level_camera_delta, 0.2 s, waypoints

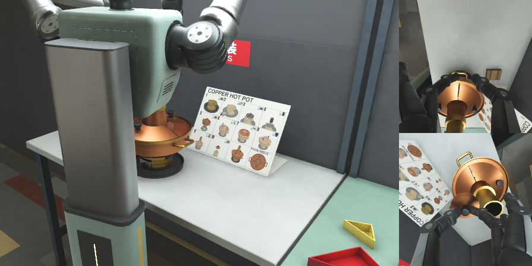R -96 332 1361, 0 100 0, -90 0 -43, 12, tips 0 -16 144, 23 78 145, 0 14 145, -23 78 145. L -366 424 1538, 1 100 1, 62 -1 78, 21, tips 0 20 145, 23 -102 129, 0 -19 146, -23 -103 129. Base. Camera 748, 0 40 92, 100 -1 0

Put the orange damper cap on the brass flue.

R451486496500489501488t500509496i500500500m500486494r500500500 L500500500500500500501t500500500i500500500m500500499r500500500 B500500500
